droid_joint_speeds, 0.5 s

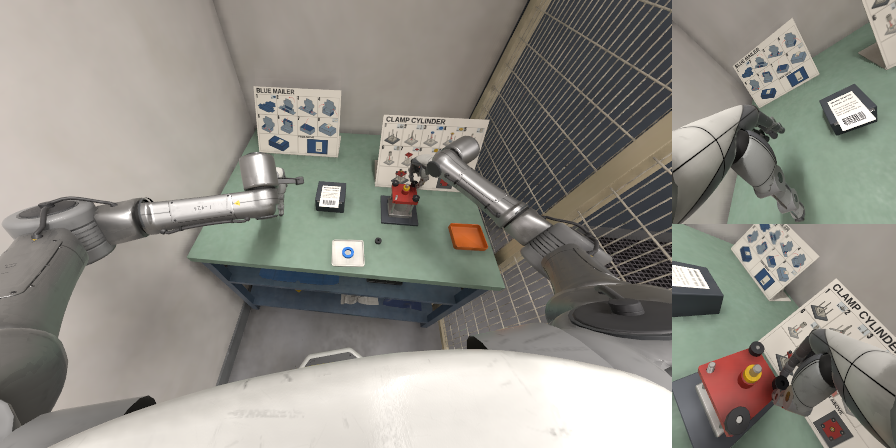R joints 28 49 -29 87 47 -57 13, 706 -414 141, -1 -1 -100, 97 23 -1, 9, tips 16 33 133, 16 69 135, 7 48 72, -11 44 63. L joints 59 42 -77 112 29 -79 88, 643 81 209, 0 0 -100, -100 0 0, 104, tips 9 10 133, 25 -112 135, 6 -113 135, -11 -113 131. Torso joints 867. Base. Camera 128 -13 755, 57 -9 -82, -16 -99 0

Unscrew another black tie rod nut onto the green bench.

[0.30, 0.06, -0.08, -0.46, 1.10, -0.21, -1.68, 1.00, 0.000, 0.000, 0.000, 0.000, 0.000, 0.000, 0.000, 0.002, -0.008, -0.002, 0.005, -0.005, 0.00, 0.00, 0.00, 0.01, 0.00, -0.01, 0.00, 0.00, 0.000, 0.000, 0.000, 0.000, 0.000, 0.000, 0.000, 0.000, 0.000, 0.000, 0.000, 0.000, 0.000, 0.000, 0.000, 0.000]
